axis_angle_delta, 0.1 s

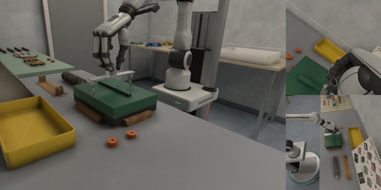R 606 95 989, 2 3 -100, 100 -1 2, 16, tips 21 47 176, 34 83 178, 8 85 177, -14 60 80, -31 59 72. Camera 1016 686 1145, -65 -67 -35, -73 68 4

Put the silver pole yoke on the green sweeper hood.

position: 0.0 0.0 -0.1; gripper: 0.1; thumb: 0.2 1.6 -0.5; index: -0.2 -0.9 -0.3; middle: 0.0 -0.6 -0.3; ring: 0.0 0.0 0.0; little: 0.1 -0.1 0.1
